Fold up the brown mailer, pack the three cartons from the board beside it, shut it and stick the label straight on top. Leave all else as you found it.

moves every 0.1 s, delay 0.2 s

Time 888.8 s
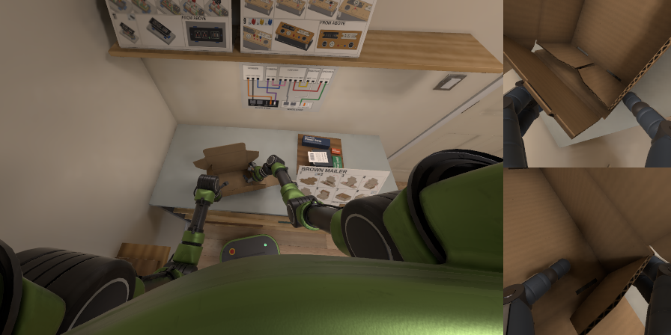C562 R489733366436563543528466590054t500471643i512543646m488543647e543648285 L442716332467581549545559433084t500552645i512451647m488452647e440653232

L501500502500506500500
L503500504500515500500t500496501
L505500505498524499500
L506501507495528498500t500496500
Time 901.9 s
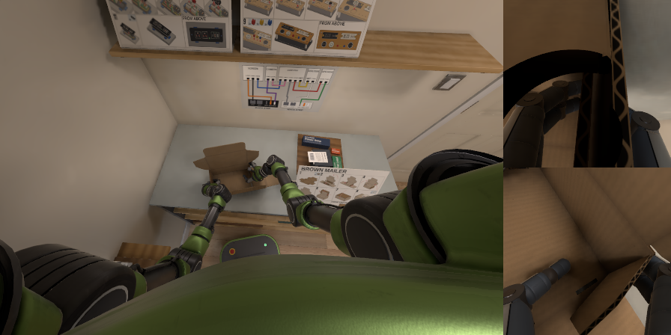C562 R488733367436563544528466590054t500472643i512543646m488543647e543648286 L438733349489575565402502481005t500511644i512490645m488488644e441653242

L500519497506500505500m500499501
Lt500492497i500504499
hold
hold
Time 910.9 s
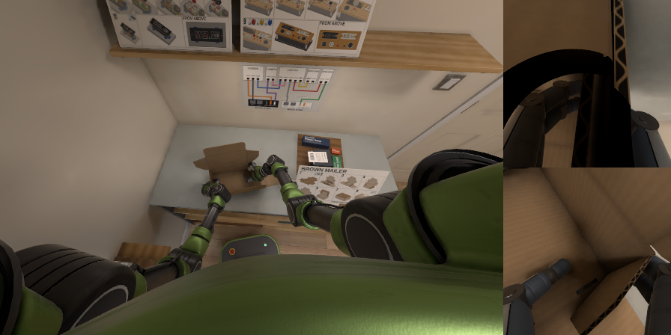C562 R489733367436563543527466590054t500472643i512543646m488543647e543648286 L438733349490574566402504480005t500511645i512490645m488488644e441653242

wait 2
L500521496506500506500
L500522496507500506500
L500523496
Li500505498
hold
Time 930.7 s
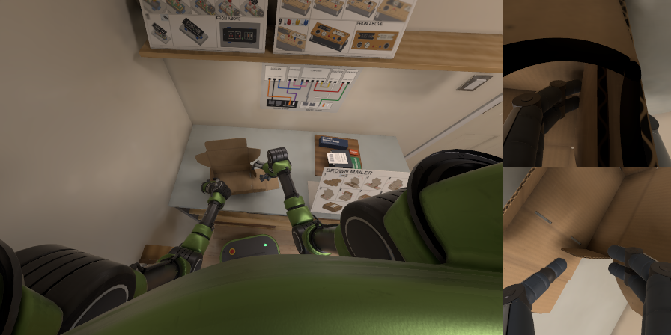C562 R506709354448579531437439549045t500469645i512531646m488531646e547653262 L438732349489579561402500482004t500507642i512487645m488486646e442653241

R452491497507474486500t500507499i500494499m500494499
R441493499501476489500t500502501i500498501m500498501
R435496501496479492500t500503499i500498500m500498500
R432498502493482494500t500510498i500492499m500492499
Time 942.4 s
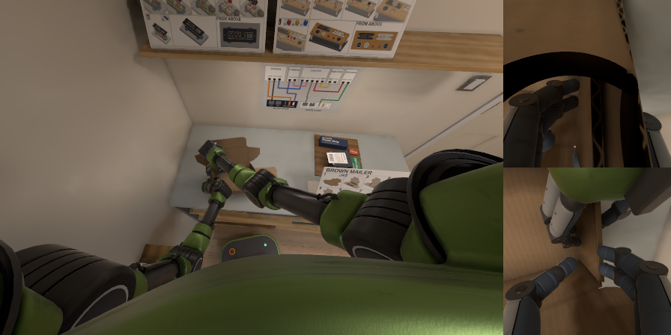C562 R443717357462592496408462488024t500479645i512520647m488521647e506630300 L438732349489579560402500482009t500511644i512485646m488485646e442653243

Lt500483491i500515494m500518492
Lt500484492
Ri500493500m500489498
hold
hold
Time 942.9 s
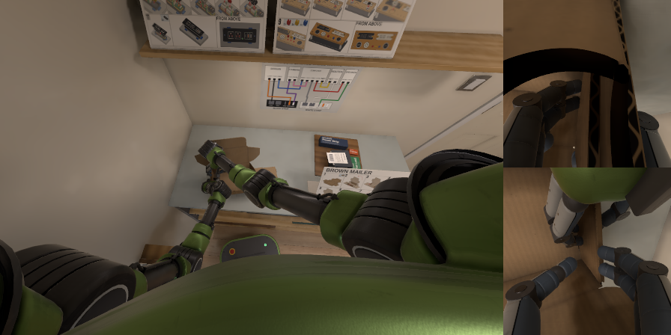C562 R443717357462592496408461488024t500479645i512520647m488520647e505630299 L438732349489579560402500482004t500508643i512487645m488487646e442653243

Rm500489497
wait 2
R506515495 Lt500489495i500511496m500514495
R507518494i500493500 Lt500492497i500509497m500512496
R508520494 Lt500494498i500507498m500510497
R509521493 Lt500495498i500506498m500509497
R509522493 Lt500496498i500505498m500508497
R509523493m500488497 Lt500497499
Ri500491500m500487497 Lt500498499i500504498m500507497
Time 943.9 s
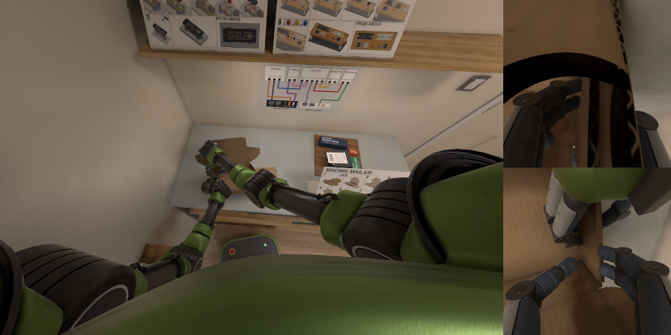C562 R443718357461592496409461488025t500479645i512522646m488522647e506630300 L438732350489579560402500482005t500509643i512487646m488486647e442653243

Ri500490500m500486497
Ri500489500 Li500504499m500507498
Rm500485497 Lt500498499m500506498
Ri500488500m500484497 Li500503499
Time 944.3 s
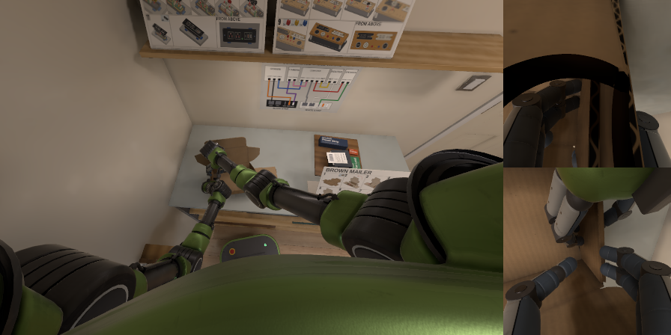C562 R444718357460591496409460488026t500479645i512523646m488523646e506631300 L438732350489579561402500482006t500509644i512486646m488486647e442653244

hold
Ri500487500m500483497
Lt500499500
Ri500486500m500482497
R508524492
Rm500482496
Ri500486499m500482496
Ri500485499
Rm500481495
hold
Ri500485499
Rm500481495
Ri500484499
hold
R509525492i500484498m500480494
R509526492
Ri500484498
R510526492
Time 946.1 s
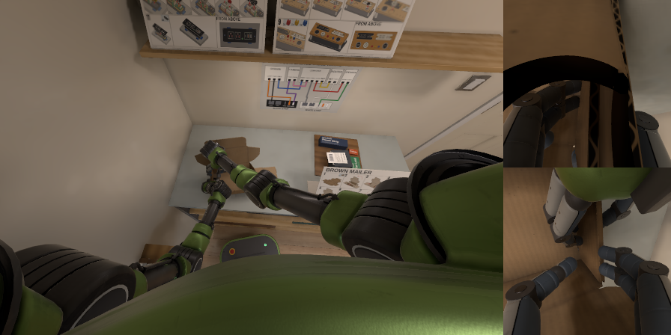C562 R443718357459591496410459488024t500479645i512521646m488521646e506631300 L438732350489579561402500482007t500510644i512486646m488486647e442653244

hold
Ri500484499
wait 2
Rm500480494 L500501502
hold
Ri500483498
L499501501t500497499i500504499
L500501502
Lm500507498
Rm500479494
hold
Lt500498499i500502499m500504498
R510525492 L499501501t500499500i500501500m500501500
R509525492 Lt500501500i500499500m500499500
Ri500483498 Lt500502500i500498500m500498500
Lt500503500i500498500m500498500
Lt500502500
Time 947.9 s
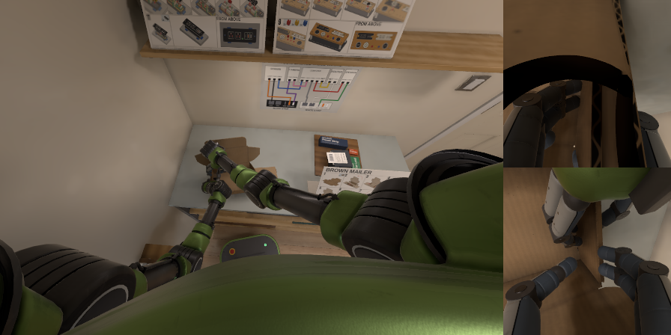C562 R443718357459591496410459488024t500479645i512520646m488520646e506631300 L438732350489579561402500482008t500511644i512486646m488485647e442653244

Li500499500
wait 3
Ri500484499
Li500502500
L500502502
Rm500481495 L500502503
hold
Ri500485499 Li500502499
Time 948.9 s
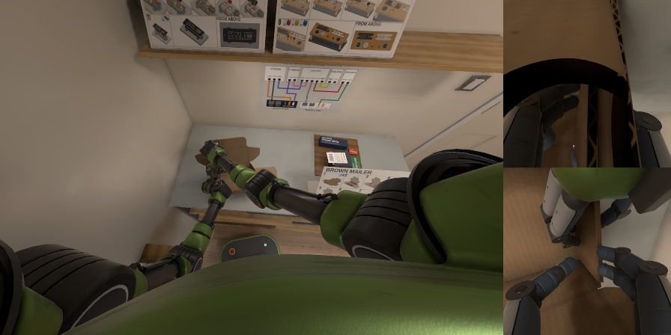C562 R443718357459591496410459488023t500479645i512520646m488519646e506631300 L438732350489579561402500482012t500513644i512484646m488483647e442653244

hold
L499502502
hold
Rm500482494 Lt500502501i500499500m500502499
R509524493 L499502503500502500500t500499500i500502500m500505499
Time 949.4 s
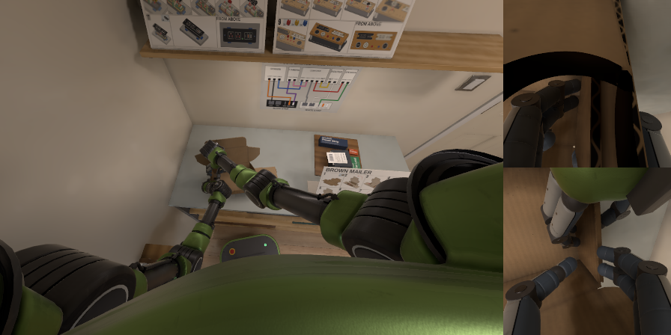C562 R443718357459591496410459488023t500479645i512520646m488520647e506631300 L438732350489579561402500482011t500513644i512485646m488483647e442653244

L499503504500504500500t500495499i500504499m500507498
R509523493i500486499 L499503504501504500500t500493497i500506498m500508497
L499503503502502500500t500497498i500503499m500504498
L499503502504501501500t500496498i500505499m500506498
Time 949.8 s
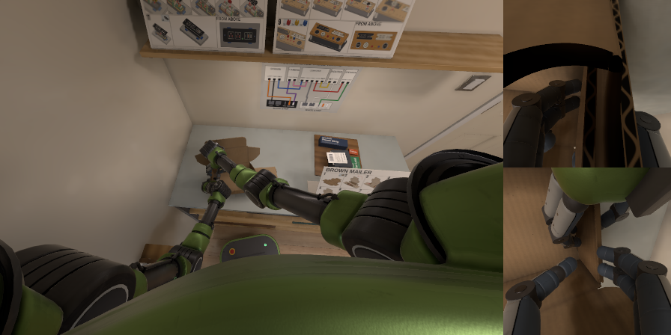C562 R443718357459591496409459488023t500479645i512520646m488519647e506630300 L438732351491579561401500485006t500510644i512487646m488487646e442653244

L499503501504500501500
Li500505498
Rm500483495 L499503501502500501500t500495498i500505498m500506498
L498504501502500502500
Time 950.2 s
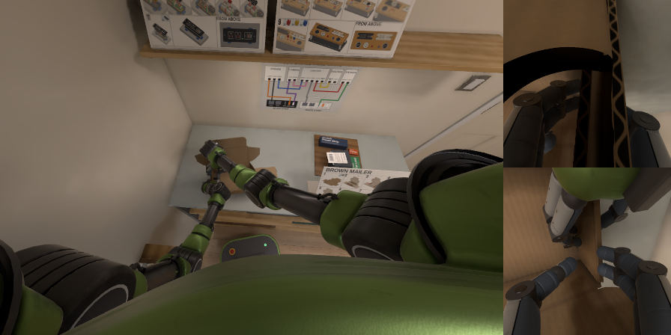C562 R443718357460591496409460488023t500479645i512520646m488519647e506630300 L438733351491576564401500486006t500510643i512487646m488487646e442653243

Ri500487499 L498506501502500503500
L497508501502500504500t500496499
L497510501503500504500i500506498
L496511500503499504500m500507498
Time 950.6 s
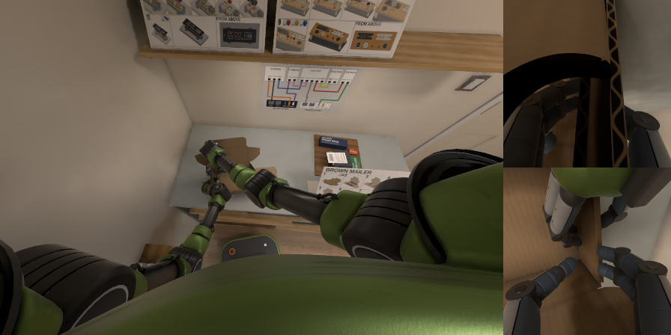C562 R443718358460591496409460488023t500479645i512520646m488520647e506630300 L438733351489575566401498486005t500509643i512487645m488487646e442653243

L496512500503499504500
Rm500483494
Ri500487499 Lm500507498
hold
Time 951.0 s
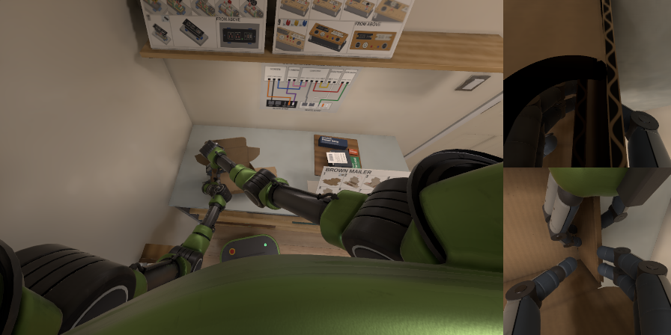C562 R443718358460591496409460488023t500479645i512520647m488520647e505630301 L438733351488574566401496487005t500509643i512486645m488487646e442653244

Rm500484494
Ri500488499
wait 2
R509524493 L495513500504498503500i500506499m500506498
L495514500504499504500t500497499i500505499
R509525492 L495515500505499505500t500498499m500505498
L495516500
Li500505499
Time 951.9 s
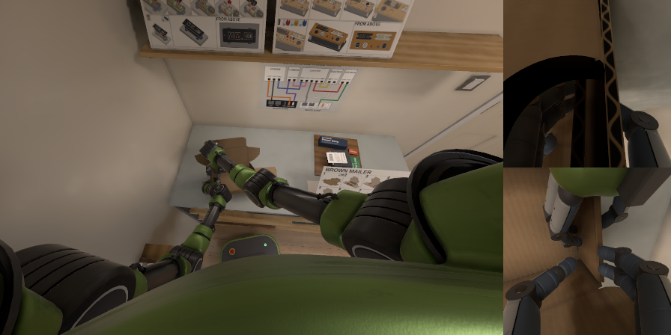C562 R443718358460591496409459489024t500479645i512521646m488520647e505630301 L437733352487574566401495487005t500508643i512486646m488486646e442653244

Lt500499500m500505499
hold
Ri500487499
hold
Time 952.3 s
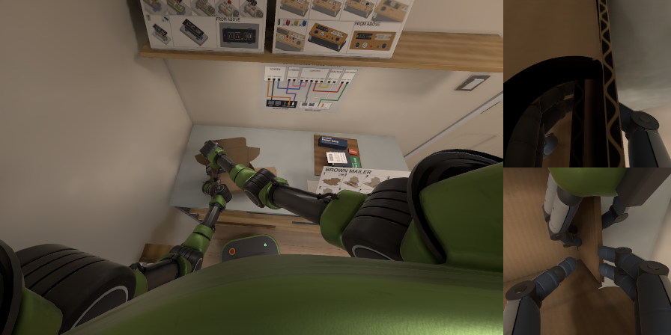C562 R443718358459591496409459489024t500479645i512521646m488521647e505630301 L437733352487574566401494488006t500509644i512486645m488486646e442653245

Li500504500
Rm500482494
Lm500504499
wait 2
Ri500486499 L495512500503497501500
L497509500502497498500
L498506501500497496500
L499503501500498496500
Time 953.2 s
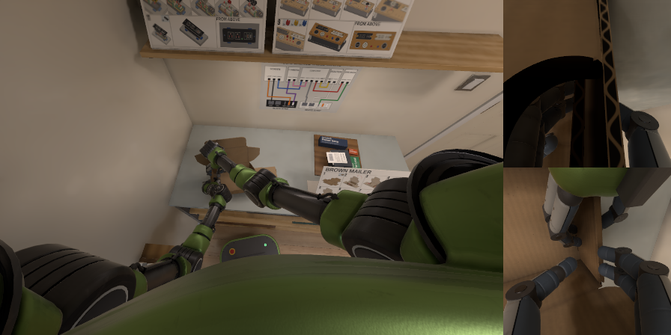C562 R443718358459591496409459489024t500479645i512521646m488520646e505630301 L438733352488574566401496487006t500509644i512486645m488486646e442653244

L499502503500499497500
Ri500486500m500482495 L499501504
L498501505
L498502505
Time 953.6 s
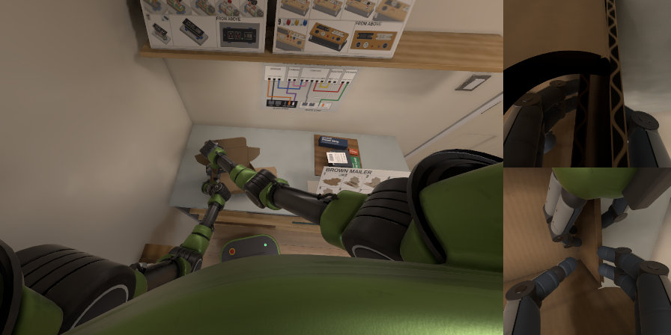C562 R443718357459591496409459488024t500479645i512520646m488520646e506631300 L438733351490576565401500486006t500509644i512486646m488486646e442653243

L498504505501499501500
R509525492 L498507504502499503500
L497509503503500505500
L496512503504500506500i500504498
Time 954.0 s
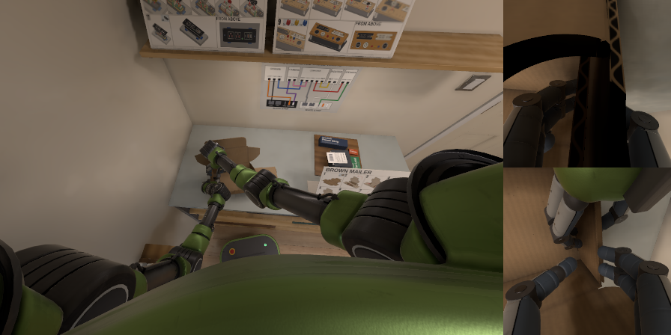C562 R443718358459591496409459488024t500479645i512521646m488520647e506630300 L438733352490575565401499486006t500509644i512486646m488486646e442653244

L495514503505499506500
L495516502506499506500
Li500505499
Rm500481494
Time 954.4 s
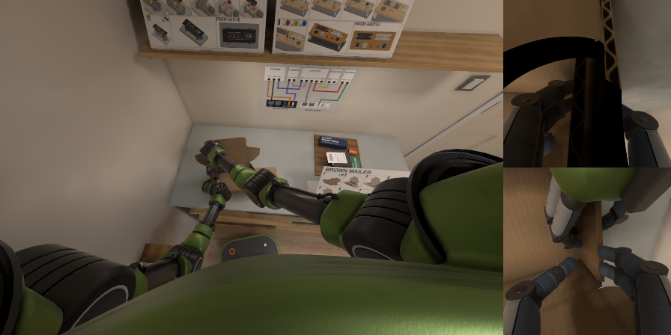C562 R443718358459591496409459489024t500479645i512521647m488521647e505630302 L437733352488575565401495487007t500509644i512485646m488486646e442653245

hold
hold
R508525493i500485499 L495514503505498502500
L496512503504498501500t500500499i500504500
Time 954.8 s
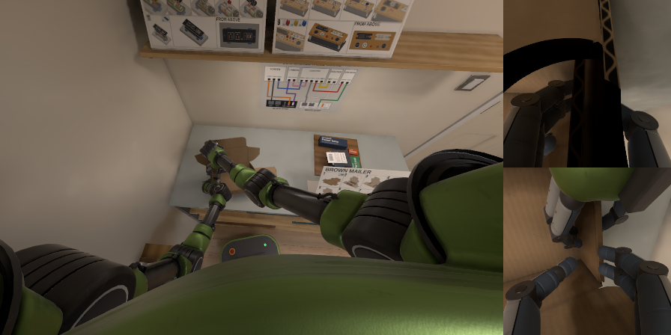C562 R443718358459591496409459489024t500479645i512521647m488521647e505630302 L437733353488575565401495488006t500509644i512485646m488486646e442653246

L496510504504498501500m500504499
L496509505504497500500t500500501i500503500m500503499
Rm500480493 L496508506503498500500t500500501
L496508507503498500500
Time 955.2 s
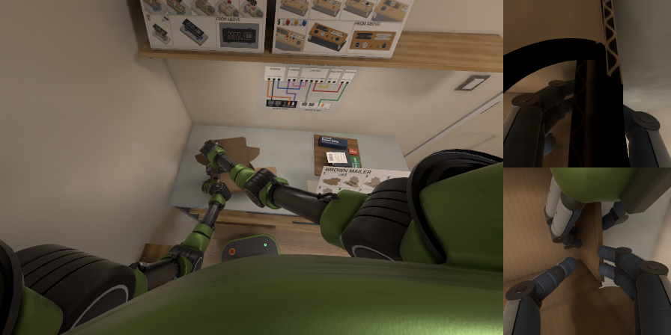C562 R443718358459591496409459488024t500479645i512521647m488521647e505630302 L437733352489575565401496487007t500510643i512486646m488486646e442653245

R508526493i500485498
R509526493 L496507508
Li500502500
L496507508
